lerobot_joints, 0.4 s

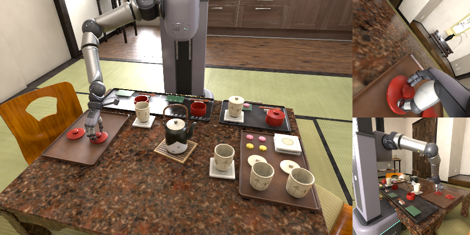R joints 52 70 84 86 25 24 -104, 469 -361 359, -1 0 -100, 98 -17 -1, 42, tips 13 12 104, 20 66 105, 5 67 105, -8 34 56. Torso joints 445. Base. Camera 1207 76 996, -81 -8 -58, -8 100 -3
{"j1.pos": 51.8, "j2.pos": 69.5, "j3.pos": 84.0, "j4.pos": 86.0, "j5.pos": 25.1, "j6.pos": 24.2, "j7.pos": -104.0, "grip.pos": 52, "thumb_x.pos": 12.6, "thumb_y.pos": 12.0, "thumb_z.pos": 104.3, "index_x.pos": 19.6, "index_y.pos": 66.0, "index_z.pos": 105.1, "middle_x.pos": 5.1, "middle_y.pos": 66.9, "middle_z.pos": 105.2, "ring_x.pos": -8.1, "ring_y.pos": 33.8, "ring_z.pos": 55.9, "t1.pos": 444.5, "forward.pos": 0.0, "left.pos": 0.0, "turn_left.pos": 0.0}

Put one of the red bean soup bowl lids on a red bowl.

{"j1.pos": 51.5, "j2.pos": 69.1, "j3.pos": 84.0, "j4.pos": 85.5, "j5.pos": 24.7, "j6.pos": 23.9, "j7.pos": -103.6, "grip.pos": 41, "thumb_x.pos": 12.6, "thumb_y.pos": 17.0, "thumb_z.pos": 104.3, "index_x.pos": 19.6, "index_y.pos": 61.0, "index_z.pos": 105.1, "middle_x.pos": 5.1, "middle_y.pos": 61.9, "middle_z.pos": 105.2, "ring_x.pos": -8.1, "ring_y.pos": 33.8, "ring_z.pos": 55.3, "t1.pos": 444.5, "forward.pos": 0.1, "left.pos": -0.1, "turn_left.pos": 0.0}
